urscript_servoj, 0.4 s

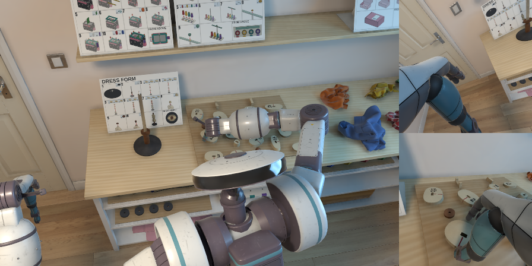R joints 114 47 -104 108 39 -82 134, 801 -229 845, 28 17 -94, 55 -83 2, 48, tips 21 11 153, 22 104 155, 9 56 78. L joints 27 60 46 120 71 -103 7, 504 597 1105, 0 0 -100, -100 0 0, 119, tips 22 14 152, 30 -130 154, 6 -130 154. Torso joints 410. Base. Camera -305 301 2150, 63 -27 -73, -38 -92 1
servoj([1.9882, 0.8244, -1.8068, 1.8765, 0.6749, -1.4284, 2.3332]) # right
rq_move(151) # right
set_thumb([0.021, 0.011, 0.153]) # right
set_index([0.022, 0.104, 0.155]) # right
set_middle([0.009, 0.056, 0.078]) # right
servoj([0.4738, 1.0522, 0.7996, 2.0911, 1.2473, -1.7986, 0.1282]) # left
rq_move(0) # left
set_thumb([0.022, 0.014, 0.152]) # left
set_index([0.030, -0.130, 0.154]) # left
set_middle([0.006, -0.130, 0.154]) # left
set_torso([0.410])
set_base([0.000, 0.000, 0.0000])

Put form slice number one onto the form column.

servoj([1.9404, 0.8522, -1.7829, 2.0023, 0.5141, -1.5660, 2.7197]) # right
rq_move(117) # right
set_thumb([0.021, 0.000, 0.153]) # right
set_index([0.022, 0.115, 0.155]) # right
set_middle([0.009, 0.056, 0.086]) # right
servoj([0.4737, 1.0521, 0.7992, 2.0903, 1.2469, -1.7981, 0.1276]) # left
set_base([0.000, 0.000, 0.0003])
